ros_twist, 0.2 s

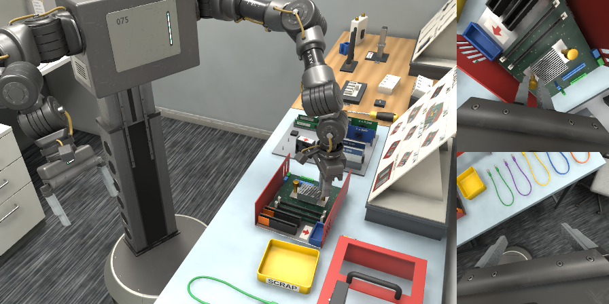R 481 -359 233, 46 9 -88, 20 -98 0, 110. L 647 223 69, 0 0 -100, -86 50 0, 16. Base. Camera 1223 -523 857, -66 48 -58, 61 79 -3

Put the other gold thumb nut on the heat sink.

right_twist: {linear: {x: 0.000, y: 0.000, z: 0.000}, angular: {x: 0.00, y: 0.00, z: 0.00}}
right_gripper: {position: 0.110}
left_twist: {linear: {x: 0.000, y: -0.002, z: 0.000}, angular: {x: 0.02, y: 0.01, z: -0.01}}
left_gripper: {position: 0.031}
cmd_vel: {linear: {x: 0.000, y: 0.000}, angular: {z: 0.00}}
